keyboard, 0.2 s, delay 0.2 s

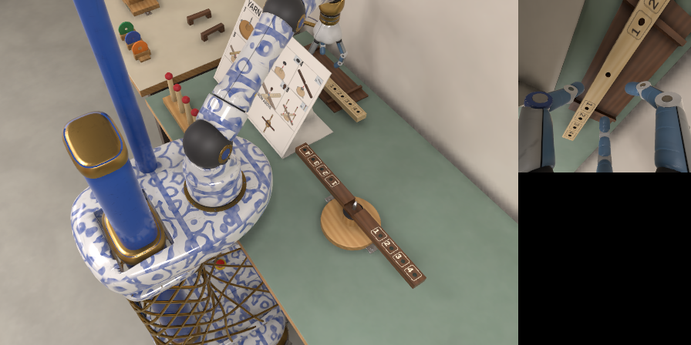R 189 1002 1172, -1 100 -1, 85 2 52, 69, tips 0 -42 147, 37 21 146, -36 21 146. Base. Camera 1103, -2 81 59, 100 2 0

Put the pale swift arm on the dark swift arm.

> a1 f1 w1
